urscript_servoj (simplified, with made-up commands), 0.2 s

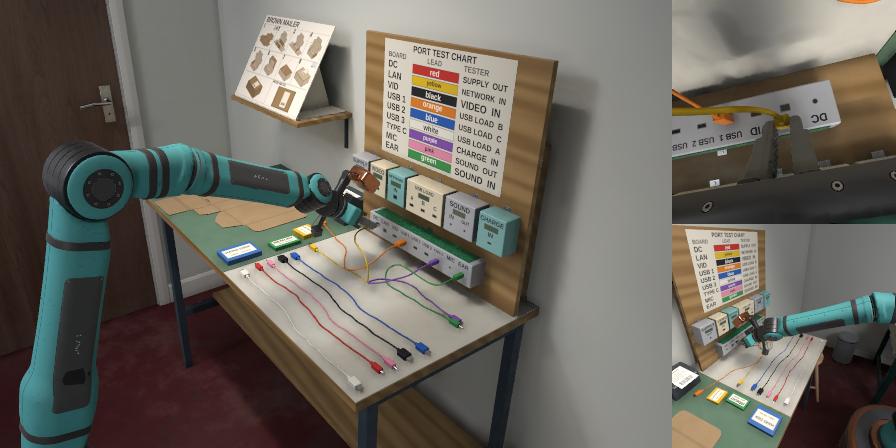R joints -5 12 102 -35 15 41, 931 37 115, 80 -9 -59, 11 99 0, 14. Base. Camera -30 -951 781, 58 68 -44, 76 -65 -1
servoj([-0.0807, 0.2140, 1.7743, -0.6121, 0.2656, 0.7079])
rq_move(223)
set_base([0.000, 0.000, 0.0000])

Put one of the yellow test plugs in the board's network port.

servoj([-0.0804, 0.2146, 1.7739, -0.6135, 0.2657, 0.7096])
rq_move(255)
